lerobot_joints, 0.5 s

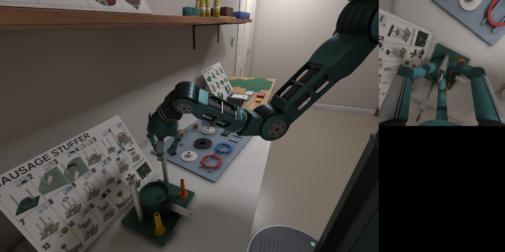R joints -37 36 85 -33 -80 -144, 569 269 1044, 19 -4 -98, -98 10 -19, 32, tips 0 -24 152, 21 12 153, -21 12 152. Torso joints 776. Base. Camera 238 673 1414, 42 -77 -47, -89 -46 -5
{"j1.pos": -37.2, "j2.pos": 35.9, "j3.pos": 84.5, "j4.pos": -33.3, "j5.pos": -80.5, "j6.pos": -144.1, "grip.pos": 22, "thumb_x.pos": 0.0, "thumb_y.pos": -24.0, "thumb_z.pos": 152.4, "index_x.pos": 21.5, "index_y.pos": 12.4, "index_z.pos": 152.7, "middle_x.pos": -21.0, "middle_y.pos": 12.1, "middle_z.pos": 152.3, "t1.pos": 775.8, "forward.pos": 0.0, "left.pos": 0.0, "turn_left.pos": 0.0}

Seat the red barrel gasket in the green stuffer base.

{"j1.pos": -37.2, "j2.pos": 37.8, "j3.pos": 86.6, "j4.pos": -33.1, "j5.pos": -84.1, "j6.pos": -146.5, "grip.pos": 23, "thumb_x.pos": 0.0, "thumb_y.pos": -26.6, "thumb_z.pos": 153.4, "index_x.pos": 23.4, "index_y.pos": 13.5, "index_z.pos": 153.3, "middle_x.pos": -23.1, "middle_y.pos": 13.1, "middle_z.pos": 153.2, "t1.pos": 775.7, "forward.pos": 0.0, "left.pos": 0.0, "turn_left.pos": 0.0}
